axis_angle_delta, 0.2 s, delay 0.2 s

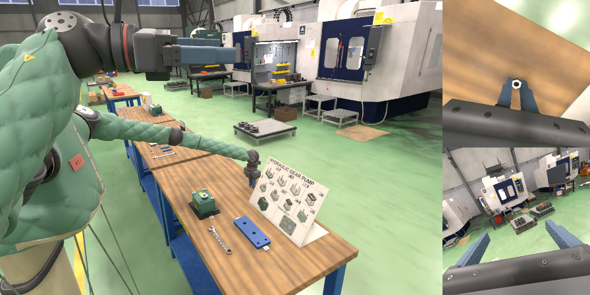R 600 -457 873, 100 3 -7, 2 -99 -11, 110. L 918 503 13, 0 0 -100, 49 -87 0, 16. Base. Camera 539 -869 881, 12 91 -38, 99 -16 -5

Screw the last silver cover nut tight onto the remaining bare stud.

right position: 0.0 0.0 0.0
left position: 0.0 0.0 1.3; rotation: -0.59 -0.80 0.04 0.1; gripper: 0.0
base: 0.0 0.0 0.0
